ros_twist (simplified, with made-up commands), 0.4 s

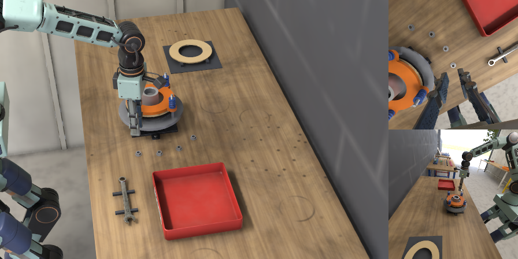R 468 -149 111, 0 1 -100, -32 -95 -1, 25. Base. Camera 363 -1563 1231, 14 76 -63, 98 -19 -1

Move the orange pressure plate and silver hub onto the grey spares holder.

twist: {linear: {x: 0.034, y: 0.085, z: 0.160}, angular: {x: -0.02, y: 0.00, z: 0.17}}
gripper: {position: 0.039}
cmd_vel: {linear: {x: 0.000, y: 0.000}, angular: {z: 0.000}}
